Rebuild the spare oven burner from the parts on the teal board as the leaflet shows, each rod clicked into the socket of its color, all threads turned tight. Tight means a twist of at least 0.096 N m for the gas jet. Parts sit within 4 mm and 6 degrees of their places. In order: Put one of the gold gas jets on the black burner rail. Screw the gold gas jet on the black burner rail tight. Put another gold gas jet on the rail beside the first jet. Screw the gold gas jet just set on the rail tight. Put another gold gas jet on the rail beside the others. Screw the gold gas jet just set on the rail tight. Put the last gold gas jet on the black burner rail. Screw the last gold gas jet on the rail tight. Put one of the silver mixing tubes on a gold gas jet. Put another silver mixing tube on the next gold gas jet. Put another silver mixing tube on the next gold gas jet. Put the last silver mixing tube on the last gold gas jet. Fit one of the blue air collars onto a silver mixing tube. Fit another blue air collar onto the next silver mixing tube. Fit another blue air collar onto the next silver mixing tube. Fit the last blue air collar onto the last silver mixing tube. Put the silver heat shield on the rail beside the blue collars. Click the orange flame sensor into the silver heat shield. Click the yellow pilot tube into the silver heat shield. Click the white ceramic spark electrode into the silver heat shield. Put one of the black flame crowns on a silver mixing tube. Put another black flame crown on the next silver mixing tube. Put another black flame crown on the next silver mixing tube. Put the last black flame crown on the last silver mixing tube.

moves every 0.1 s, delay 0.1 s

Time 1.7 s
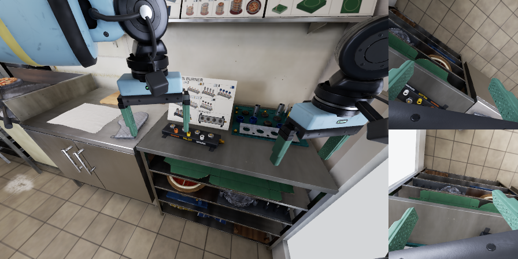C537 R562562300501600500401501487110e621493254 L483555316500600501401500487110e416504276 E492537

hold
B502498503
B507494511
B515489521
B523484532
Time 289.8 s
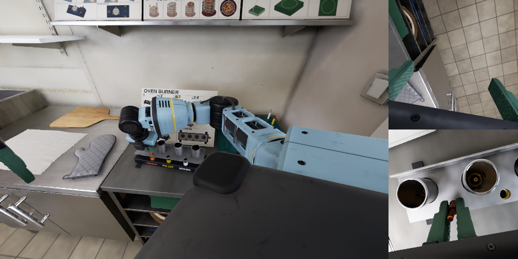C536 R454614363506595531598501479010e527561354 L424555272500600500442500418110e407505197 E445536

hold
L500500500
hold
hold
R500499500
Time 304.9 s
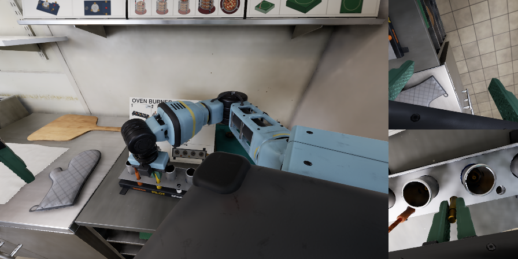C536 R469611327502598518598501480010e535558356 L424555272500600501442500418110e408505197 E445536

R500505500
R500505500
R500505500
R500504500
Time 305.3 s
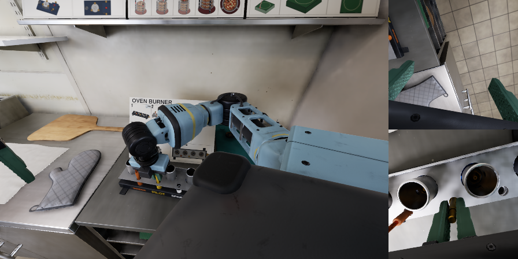C536 R469614327503598517598501480010e535559356 L424555272500600500442500418110e408505197 E445536

R500503500
R500503500
R500504501
R500505501
R500506501
R500508501
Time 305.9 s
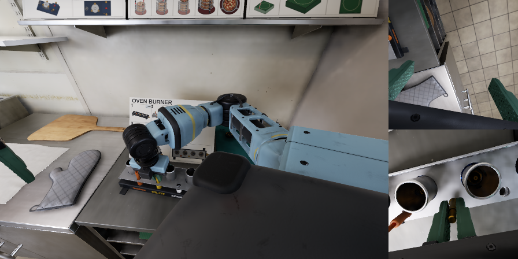C536 R469614327502598518598501480010e534559356 L423555272500600501442500418110e407505197 E445536

R500509501
R500500501
hold
hold
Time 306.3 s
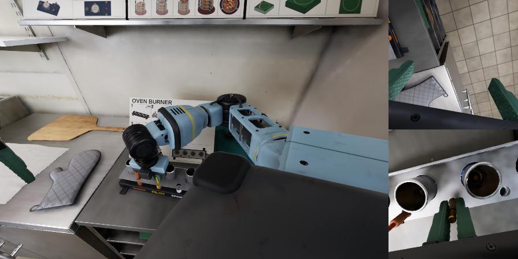C536 R469614327503598518598501480010e535559356 L424555272500600500442500418110e408505197 E445536

hold
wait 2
R500499500
hold
R500498500
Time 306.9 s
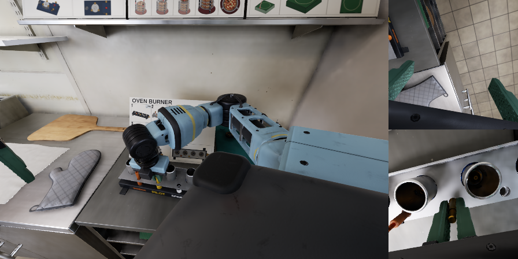C536 R469615327503598518598501480010e535559356 L424555272500600501442500418110e408505197 E445536

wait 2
R500500500
hold
L500501500
hold
R500500500500500500511
hold
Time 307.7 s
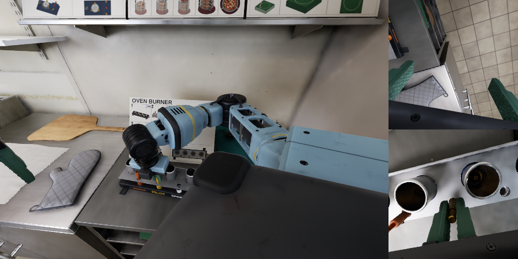C536 R469615327503598518598501480015e534559356 L424555272500600500442500418110e408505197 E445536

hold
hold
R500496500
R500485500
R501473501
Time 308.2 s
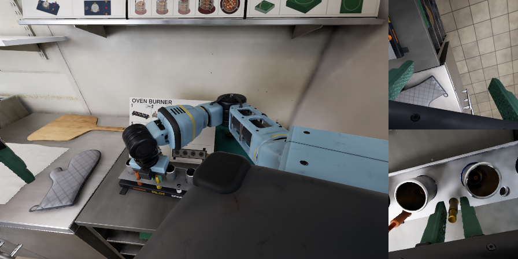C536 R469613327503598518598501480021e534558356 L424555272500600500442500418110e408505197 E445536

R502464501
R507460504
R518463511
R531471520501501499500
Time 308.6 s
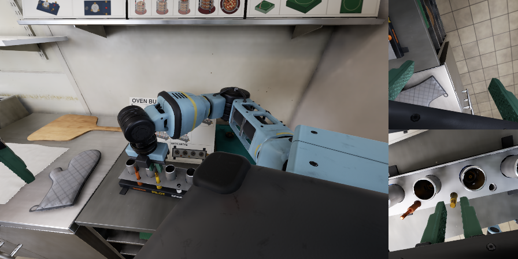C536 R472597329502598518598501480021e539552357 L424555272500600501442500418110e408505197 E445536

R543479527502502499500
R550486531502502499500
R553493533503502499500
R553497533503502499503
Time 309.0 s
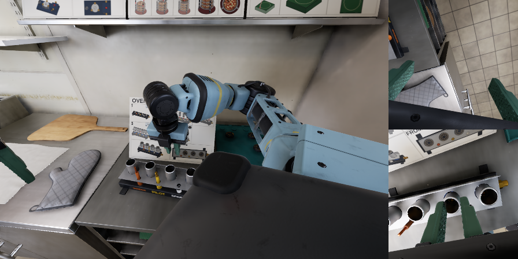C536 R491589340504598521597501477021e563549355 L424555272500600501442500418110e408505197 E445536

R552500533503503499500
R553501533503503499500
R553502533503502499500
R553502533503502499500e550500469
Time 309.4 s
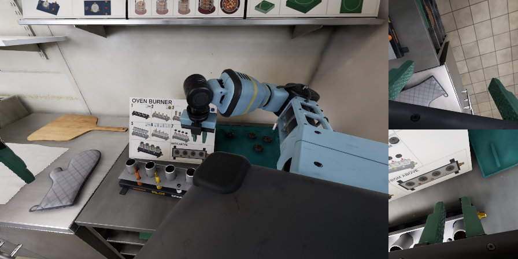C536 R514589355505597525596501474024e590549344 L424555272500600501442500418110e408505197 E445536

R553502533503503499500e544503467
R553502533503503499500
R553502533503503499500
R553501533504503499500
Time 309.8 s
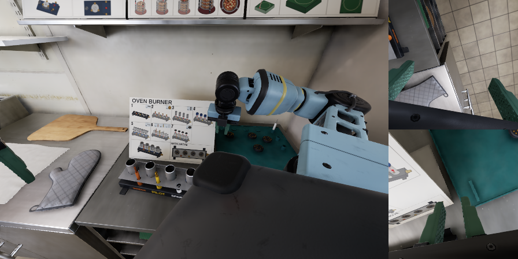C536 R537590369508596528595501470024e607549329 L423555272500600501442500418110e408505197 E445536

R553501533504503499500e522499472
R553502533503503498500e518502476
R553502533503503498500e514502480
R552502533504502499500e511501483
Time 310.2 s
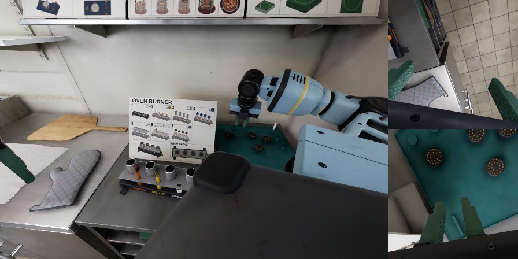C536 R561591383511594532594501466024e616549318 L424555272500600501442500418110e408505197 E445536

R553502533504502499500e508500487
R553502533503503499500e504501493
R552502533503503499500e502501496
R552503534503502498500e500501500
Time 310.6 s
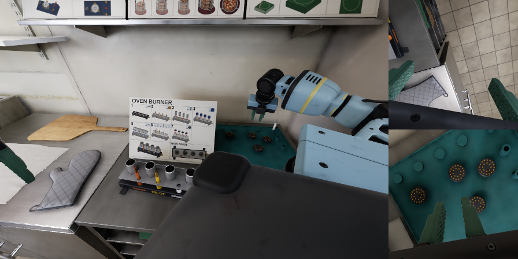C536 R584592398513593535593501462024e618550314 L423555272500600501442500418110e407505197 E445536

R553505533503502498500e498501503
R551508533503502499500e495502508
R549513532503502499500e492504514
R545516530503502499500e491504514
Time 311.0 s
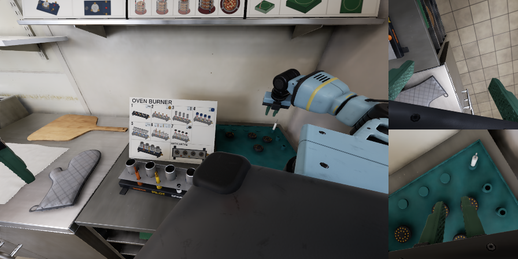C536 R608595412516591538591501460024e616551317 L424555272500600500442500418110e408505197 E445536

R538522526502502499500e489505515
R529526520502501499500
R518527514
R509525508
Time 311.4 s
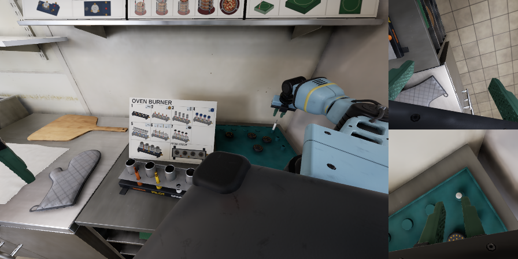C536 R623606422517590540591501458024e611554324 L423555272500600501442500418110e407505197 E445536

R502519504
R500513501
R499506501
hold
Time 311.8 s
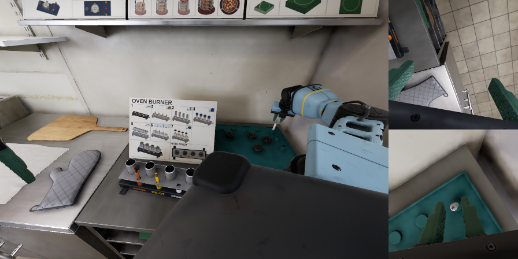C536 R625613424517590540591501458024e610555325 L423555272500600500442500418110e407505197 E445536

hold
R499500500
hold
R500501500
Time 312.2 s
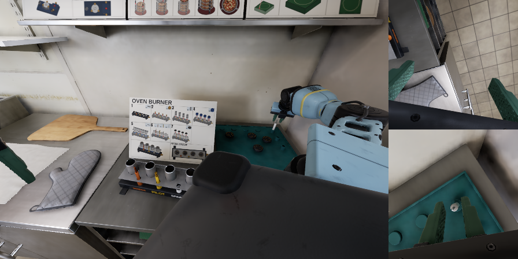C536 R624614424517590540591501458024e610555325 L423555272500600500442500418110e407505197 E445536

R500509500
R499518500
R498518500
R499514500
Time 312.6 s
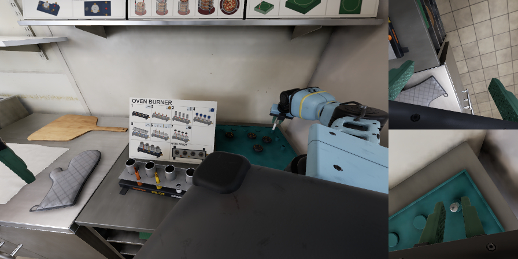C536 R624619424517590540591501458024e609556326 L423555272500600500442500418110e407505197 E445536

R500509500
R500504500
R500502500
hold
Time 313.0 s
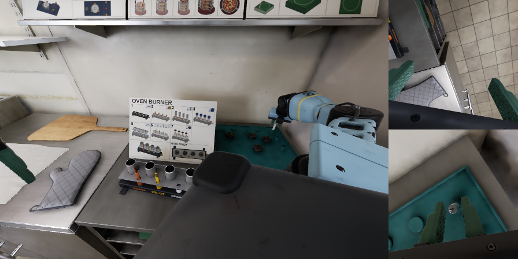C536 R624622424517590540591501458024e609556327 L423555272500600500442500418110e407505197 E445536

hold
R500500500500500500476
hold
hold
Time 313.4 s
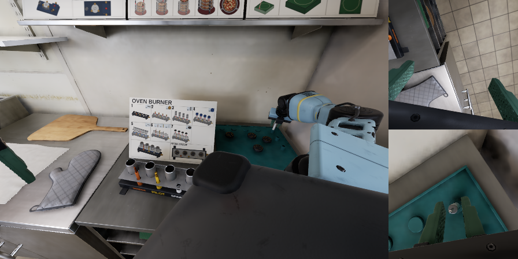C536 R624622424517590540591502458012e609556327 L423555272500600500442500418110e407505197 E445536

hold
hold
hold
R500489500
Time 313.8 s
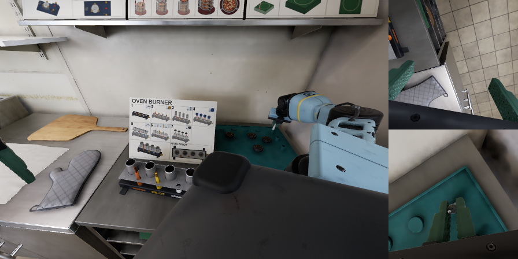C536 R624622424517590540591501458010e609556327 L423555272500600500442500418110e407505197 E445536

R499477500
R494467497e506496494
R485463493
R472465487
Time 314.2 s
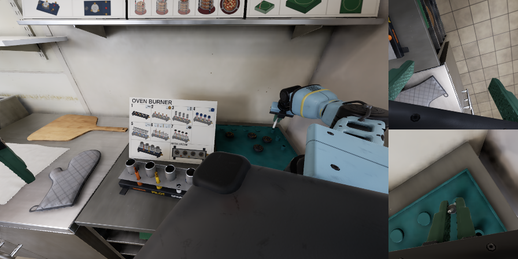C536 R621608422517590540591501458010e612553323 L424555272500600500442500418110e408505197 E445536

R460469481
R452476477e509495487
R447483475e506498491
R445489474e503498496
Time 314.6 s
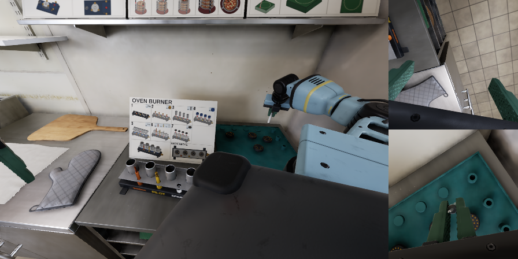C536 R602597413518589541591501458010e616551317 L424555272500600500442500418110e408505197 E445536

R445492472499501500500e500498500
R445495471e498498503
R445497470e496499506
R445497469e494499509
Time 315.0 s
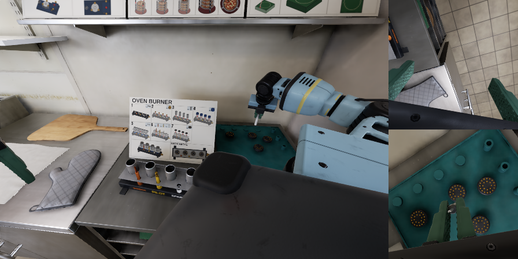C536 R578594400519589541590501457010e616550318 L424555272500600500442500418110e408505197 E445536

R445498467499500501500e491500513
R446498466e489500516
R447498465e487500519
R449498464e482500523
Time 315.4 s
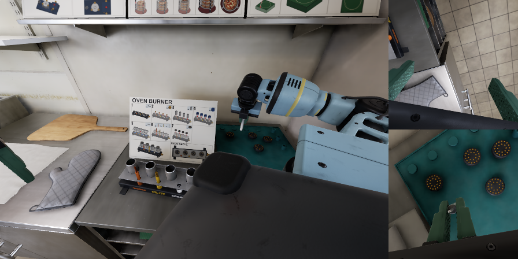C536 R555592386518589541590501457010e611550324 L424555272500600500442500418110e408505197 E445536

R449498463499501500500e477500527
R450498462e471500530
R451498460e467500531
R452497459
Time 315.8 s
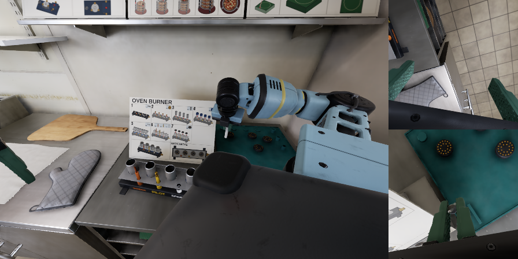C536 R534591369519589541590501456010e600550336 L424555272500600500442500418110e408505197 E445536

R454498458
R454497457
R456497457
R461498461499501500500e444491523
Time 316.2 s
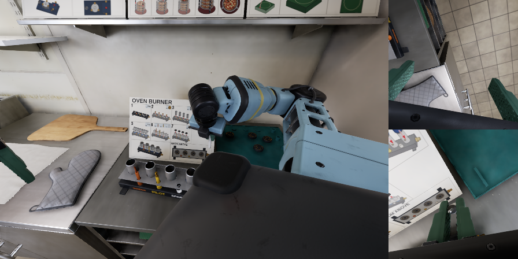C536 R515589351519589541590501456010e578550350 L424555272500600500442500418110e408505197 E445536

R466498465e449484517
R468498466e448477511
R465502462e441472507
R463507461e437466501
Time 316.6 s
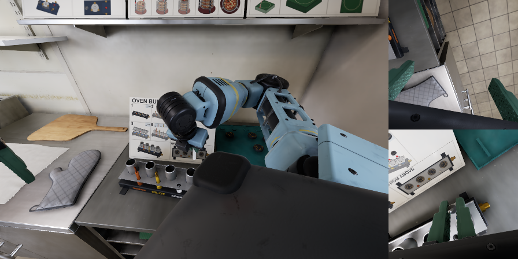C536 R499589335519590540590501455010e553540356 L424555272500600500442500418110e407505197 E445536

R470517467e445470495
R478525475e458479494
R488528486e473494496
R495527494
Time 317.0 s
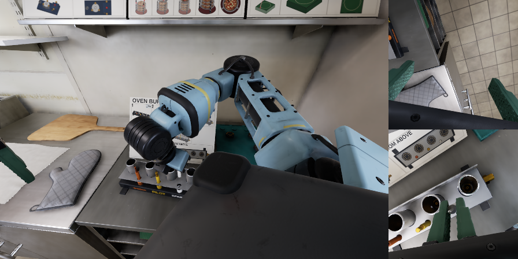C536 R489599324519589540589501455010e533532354 L423555272500600501442500418110e408505197 E445536

R499522498
R500515500
hold
R500502500
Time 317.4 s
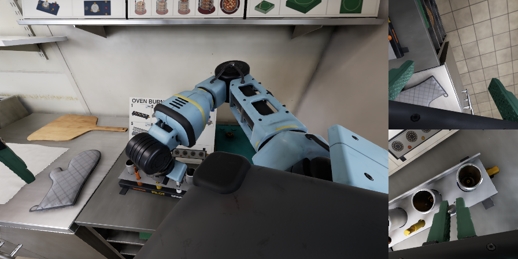C536 R489606324519590540589501455010e531535354 L423555272500600500442500418110e408505197 E445536

R500500500
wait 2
R500501500
R500503499
R500504499
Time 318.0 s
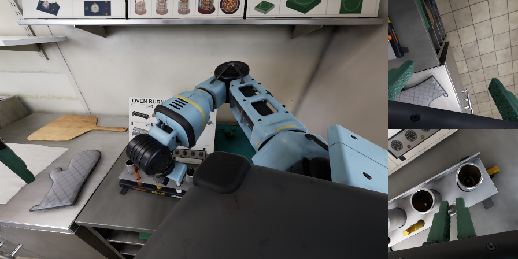C536 R489606324519590540589501455010e531536354 L423555272500600500442500418110e408505197 E445536

R500505500
R500506500
R501506500
R500506500
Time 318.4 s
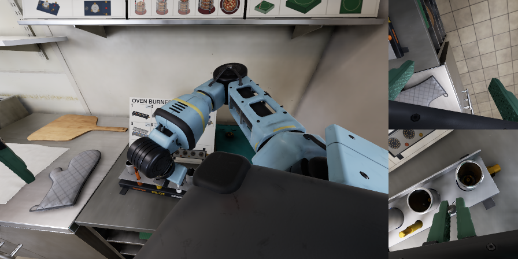C536 R489609324519590540590501455010e530537354 L423555272500600500442500418110e408505197 E445536

R500505500
R500505500
R500506500
R500506500
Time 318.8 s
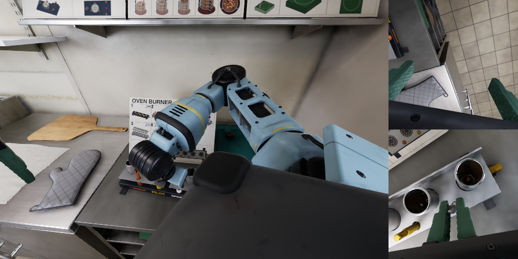C536 R489611324519590540590501455010e529538354 L423555272500600500442500418110e407505197 E445536

R500506500
R500505500
R500505500
R500505500
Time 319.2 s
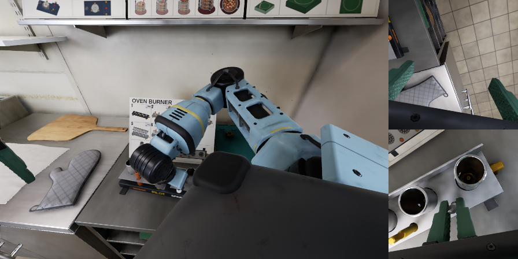C536 R489614324519590540590501455010e529540354 L423555272500600500442500418110e408505197 E445536

R500504500
R500503500
R500503500
R500504500
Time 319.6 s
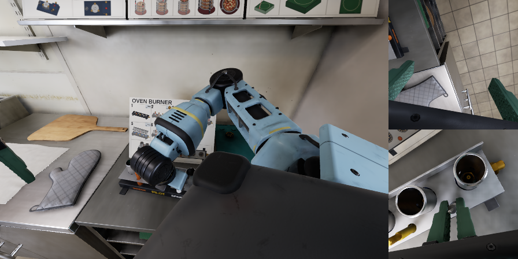C536 R489614324519590540589501455010e528540355 L423555272500600501442500418110e407505197 E445536

R500505500
R500506500
R500508501
R499500501500500500500
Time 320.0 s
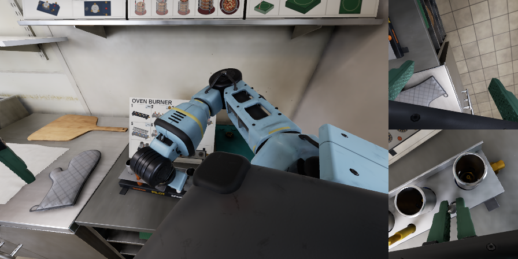C536 R488615324519590540589501455010e528541355 L423555272500600501442500418110e407505197 E445536

hold
hold
hold
hold
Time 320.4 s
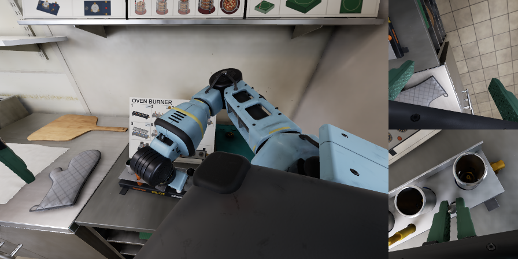C536 R489615324519590540589501455010e528541355 L423555272500600501442500418110e407505197 E445536

hold
R499499501500500501500
hold
R499498501
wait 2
R500500500500500500500
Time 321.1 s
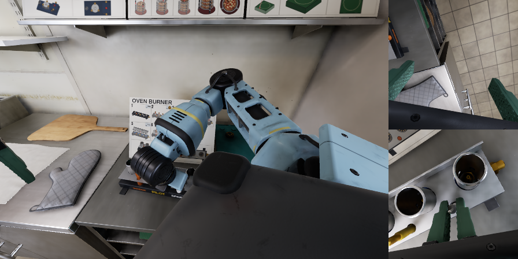C536 R489615324519590540589501455010e528541355 L423555272500600501442500418110e407505197 E445536

hold
hold
hold
R500500500500500500511
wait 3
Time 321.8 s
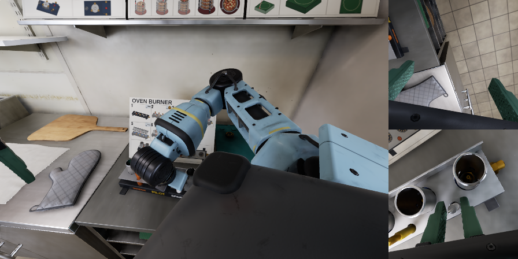C536 R489615324519590540589501455021e528541354 L423555272500600500442500418110e407505197 E445536

R500496500
R500485500
R500473501
R501463502
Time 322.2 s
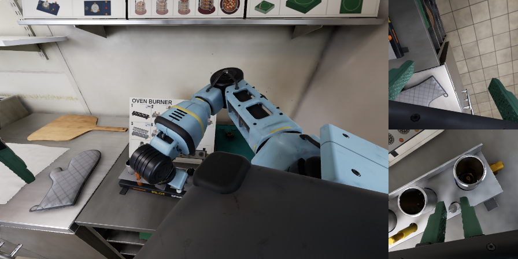C536 R489610324519590540589501455021e530537354 L423555272500600500442500418110e408505197 E445536

R505457505499500500504
R513457513498499501500
R522461522498499501508e552490501
R530467531497498501500e564501499
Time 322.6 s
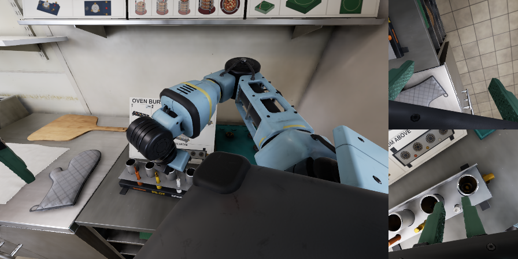C536 R493592328517591539590502456032e546531355 L423555272500600501442500418110e408505197 E445536

R535474537495498502508e573516495
R538481541494498502500e572528489
R538485543494497503507e565531484
R538490543494497502500
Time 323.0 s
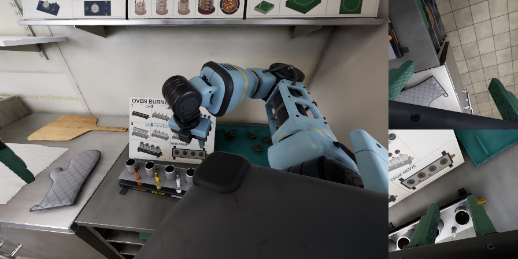C536 R508581344513594532591501459048e577542350 L423555272500600501442500418110e407505197 E445536

R539492544495497502508
R539494545494496502500
R538496546494496503507
R538498546494497502500
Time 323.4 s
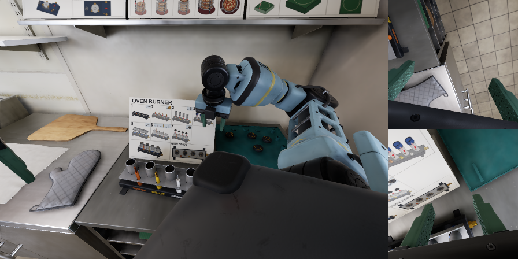C536 R525578363507597522593501464063e594553341 L423555272500600501442500418110e407505197 E445536

R538501546494497502500
R536506547494497502500e508509492
R534511548494497501500e502505498
R530518548494497501500e497500502
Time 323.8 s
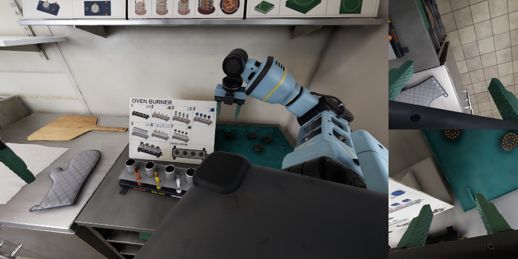C536 R542579383502599512595501469064e598557337 L423555272500600501442500418110e407505197 E445536

R526527547495497501500
R520536543495498501500
R515544537496498501500
R510550531498498500500
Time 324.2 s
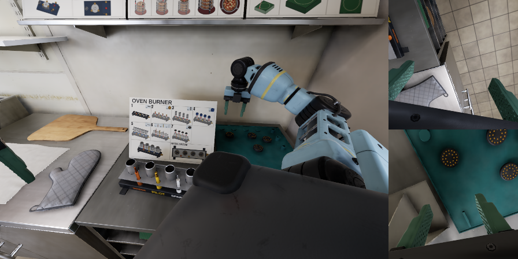C536 R552592402499600502596501473064e595555340 L423555272500600501442500418110e407505197 E445536

R506552524
R503550516
R501544510501500500500
R499537506
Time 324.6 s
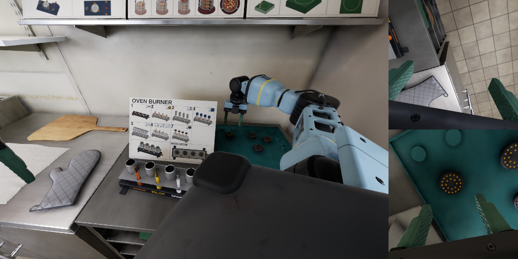C536 R555614410499600500597501474064e591553343 L423555272500600501442500418110e408505197 E445536

R499529503
R500521501
R500513500
R500506500
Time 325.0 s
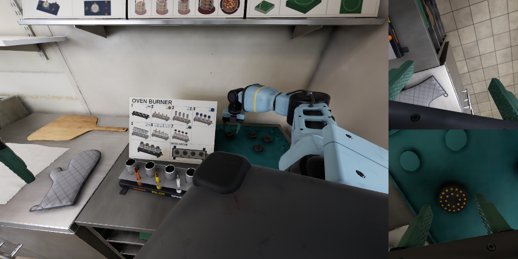C536 R555626411499600500597501474064e589553344 L423555272500600500442500418110e408505197 E445536

hold
hold
R499504500
R498508500
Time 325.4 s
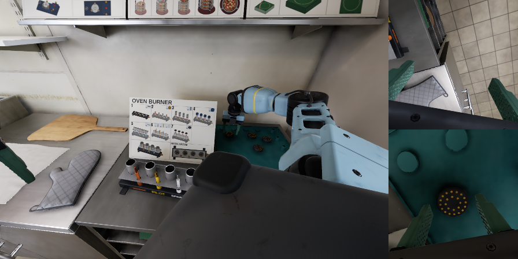C536 R555627412499600500597501474064e588553345 L423555272500600500442500418110e408505197 E445536

R499510500
R500510500
R500507500
R500504500
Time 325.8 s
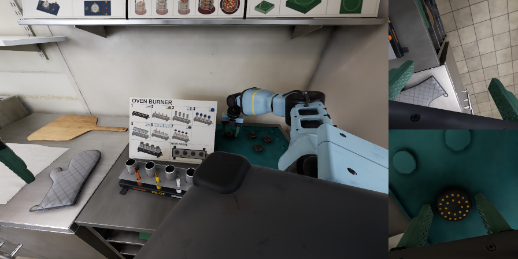C536 R554631411499600500597501474064e587553345 L423555272500600500442500418110e407505197 E445536

hold
hold
R500500500500500500460
R500500500500500500460
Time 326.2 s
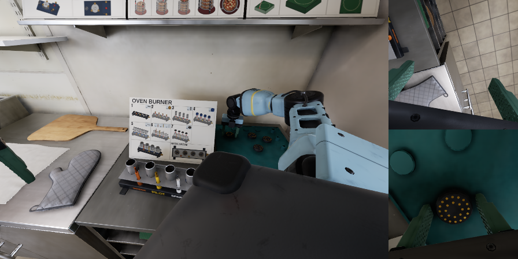C536 R554632411499600500597501474064e587553345 L423555272500600500442500418110e408505197 E445536

R500500500500500500460
R500500500500500500490
R500500500500500500490
R500500500500500500490
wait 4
R500489499
